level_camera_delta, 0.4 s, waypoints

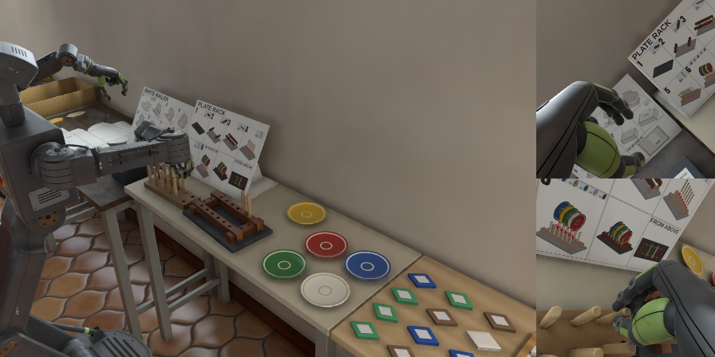R -350 895 1629, -1 100 0, 96 1 27, 4, tips 15 37 125, 24 55 125, 6 56 125, -10 40 63, -21 39 57. L -610 652 1845, 16 98 8, -86 18 -48, 44, tips 15 -17 124, 24 -76 126, 6 -76 125, -10 -40 66, -22 -39 59. Base. Camera 998, -2 49 87, 100 3 0

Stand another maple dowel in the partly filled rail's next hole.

R519451484499495499496t501504499i499497499m499496499r500500498l500501498 L500500500500500500501t500500500i500500499m500500500r500500500l501500500 B500500500
